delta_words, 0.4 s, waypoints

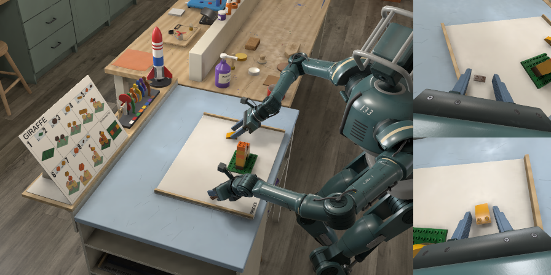R 138 1185 1547, -68 73 7, 11 0 99, 48. L 57 1164 1179, -45 67 58, 78 -1 62, 48. Base. Camera 1221, 1 62 79, 100 -2 0

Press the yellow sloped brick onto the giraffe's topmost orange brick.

R left 1 down 9 tipleft 1 L right 0 B500500499
